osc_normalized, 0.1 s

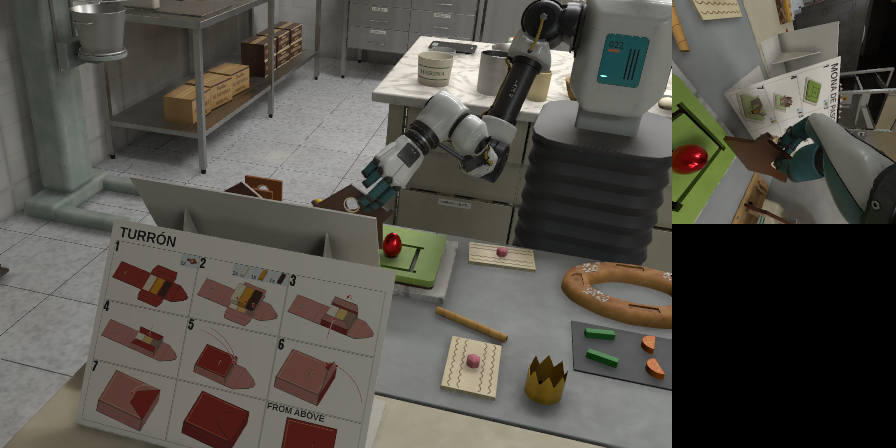R 548 -403 171, 8 -64 -76, 99 11 1, 3, tips 15 39 124, 24 56 125, 6 57 125, -10 43 56, -22 42 51. Base. Camera 1674 -39 730, -83 -31 -46, -38 92 5

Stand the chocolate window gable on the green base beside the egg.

[-0.014, 0.127, -0.006, 0.000, 0.000, 0.000, 1.00, 0.000, 0.000, 0.000, 0.000, 0.000, 0.000, 0.000, 0.000, 0.000, 0.000, 0.000, 0.000, 0.000, 0.000, 0.000, 0.000, 0.000, 0.000]
